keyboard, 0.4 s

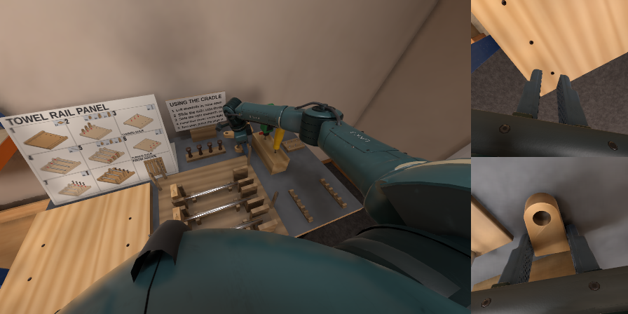R 46 511 521, 26 97 2, -9 0 100, 40. L -481 360 21, 0 100 -1, 90 0 -43, 20. Base. Head -20 48. Camera 527, 0 74 67, 100 0 0

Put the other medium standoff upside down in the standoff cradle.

R> a8 r27 s8 e2 x10
